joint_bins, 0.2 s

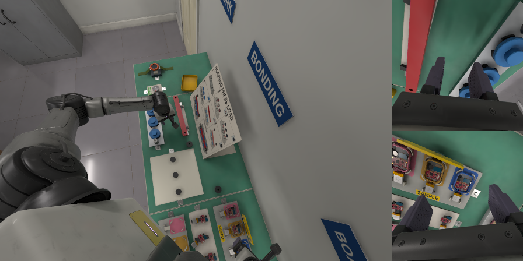R joints -44 2 3 139 0 -85 4, 160 -265 117, 18 -6 -98, -7 -100 5, 94. L joints 12 58 -43 100 52 -71 -79, 375 397 73, 0 -1 -100, -93 36 0, 42. Torso joints 622. Base. Head 41 69. Camera 202 37 845, 27 24 -93, 65 -76 0

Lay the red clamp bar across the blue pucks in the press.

128 128 128 128 128 128 128 255 154 109 119 99 128 120 92 114 128 128 128 128 128 128
